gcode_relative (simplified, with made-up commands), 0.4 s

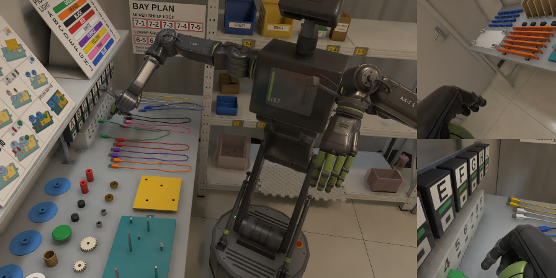R 218 -718 82, 18 -53 -83, -93 -37 3, 11, tips 15 29 124, 15 65 126, 6 44 73, -10 40 66, -22 40 59. L 460 177 373, 0 0 -100, -100 0 0, 96, tips 15 12 123, 21 -106 124, 4 -106 125, -13 -107 122, -28 -104 102. Base. Camera 1126 185 889, -73 -34 -60, -46 88 6

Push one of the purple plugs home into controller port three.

T1 G91 G1 X45.8 Y63.4 Z-2.5 A0.7 B-0.6 C1.7 S10.8
T2 G91 G1 X0.5 Y0.0 Z-0.2
M100 (base) -0.2 0.3 0.0
